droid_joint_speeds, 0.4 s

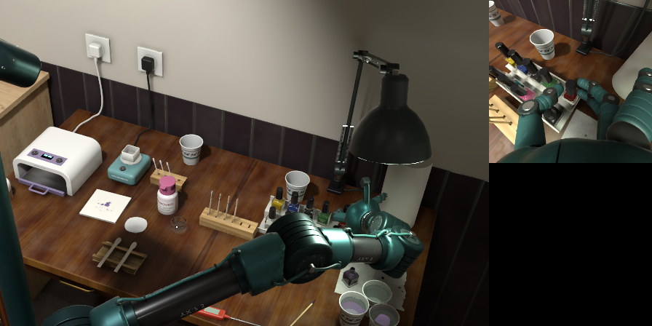R joints 1 70 50 -65 23 58, 789 266 101, 16 83 -53, 98 -19 -1, 22, tips 0 -21 144, 35 101 130, 12 19 147, -12 19 147, -35 97 134. Camera -64 -776 1299, 36 69 -63, 91 -41 6

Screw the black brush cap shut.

[-0.27, -0.17, -0.21, 0.59, 0.91, 0.11, 0.82, 0.000, 0.000, 0.000, 0.000, 0.000, 0.000, 0.000, 0.000, 0.000, 0.000, 0.000, 0.000, 0.000, 0.005, -0.006]
